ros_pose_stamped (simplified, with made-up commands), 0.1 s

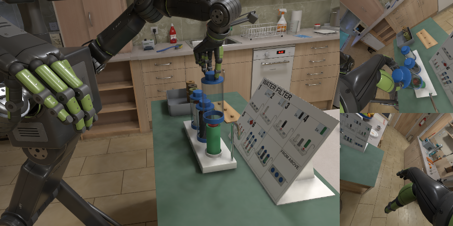R 310 -384 462, 0 0 -100, 100 0 0, 96, tips 15 -12 123, 21 106 124, 4 106 125, -13 107 122, -28 104 102. L 509 162 356, 0 0 -100, 51 -86 0, 39, tips 15 -19 124, 23 -73 125, 6 -73 125, -10 -42 56, -22 -42 51. Base. Camera 543 -652 595, -21 88 -42, 98 19 -9
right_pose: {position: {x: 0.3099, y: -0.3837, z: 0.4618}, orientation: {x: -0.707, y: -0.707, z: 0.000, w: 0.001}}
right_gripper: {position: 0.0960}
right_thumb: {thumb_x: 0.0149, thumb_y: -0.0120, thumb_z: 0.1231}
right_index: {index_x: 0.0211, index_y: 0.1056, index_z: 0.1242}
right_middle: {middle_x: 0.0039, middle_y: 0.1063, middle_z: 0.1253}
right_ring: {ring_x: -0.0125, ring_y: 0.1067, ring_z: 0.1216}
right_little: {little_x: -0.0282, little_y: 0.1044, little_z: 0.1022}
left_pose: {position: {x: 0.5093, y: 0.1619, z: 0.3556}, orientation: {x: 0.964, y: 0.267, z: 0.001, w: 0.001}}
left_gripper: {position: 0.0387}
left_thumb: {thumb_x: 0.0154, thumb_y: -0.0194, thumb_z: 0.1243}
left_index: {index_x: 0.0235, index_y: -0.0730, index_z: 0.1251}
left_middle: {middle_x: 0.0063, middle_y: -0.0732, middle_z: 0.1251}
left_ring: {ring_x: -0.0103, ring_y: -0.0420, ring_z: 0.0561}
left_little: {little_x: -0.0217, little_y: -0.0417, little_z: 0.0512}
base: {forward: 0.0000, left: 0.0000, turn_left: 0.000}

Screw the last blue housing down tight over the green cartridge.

right_pose: {position: {x: 0.3091, y: -0.3837, z: 0.4619}, orientation: {x: -0.707, y: -0.707, z: 0.000, w: 0.001}}
left_pose: {position: {x: 0.5093, y: 0.1625, z: 0.3489}, orientation: {x: 0.957, y: 0.289, z: 0.005, w: 0.001}}
left_gripper: {position: 0.0238}
left_thumb: {thumb_x: 0.0183, thumb_y: -0.0509, thumb_z: 0.1151}
left_index: {index_x: 0.0216, index_y: -0.0573, index_z: 0.1213}
left_middle: {middle_x: 0.0060, middle_y: -0.0576, middle_z: 0.1201}
left_ring: {ring_x: -0.0105, ring_y: -0.0422, ring_z: 0.0557}
left_little: {little_x: -0.0210, little_y: -0.0409, little_z: 0.0520}
